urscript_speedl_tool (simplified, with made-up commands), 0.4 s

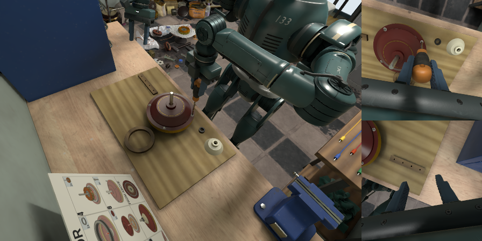R -144 474 738, -12 94 -33, -94 0 34, 54. L 93 462 455, -1 100 -1, 60 0 -80, 30. Base. Camera 667, 6 82 57, 100 -8 0

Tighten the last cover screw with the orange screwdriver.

right: speedl(in_tool([0.000, 0.000, 0.000, 0.00, 0.00, 0.00]), a=5)
right: rq_move(130)
left: speedl(in_tool([0.002, 0.001, -0.005, 0.00, 0.00, -0.08]), a=5)
left: rq_move(211)
set_base([0.000, 0.000, 0.000])
